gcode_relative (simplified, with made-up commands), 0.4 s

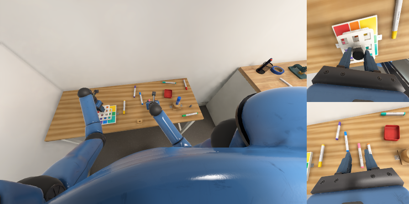R 517 -116 158, 71 -5 -71, -7 -100 0, 40. L 580 298 120, 0 0 -100, -49 -87 0, 39. Base. Camera 96 -18 872, 50 -14 -86, -27 -96 0

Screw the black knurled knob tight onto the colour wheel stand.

T2 G91 G1 X-0.5 Y0.4 Z-0.2 A0.0 B0.0 C0.3 S0.0
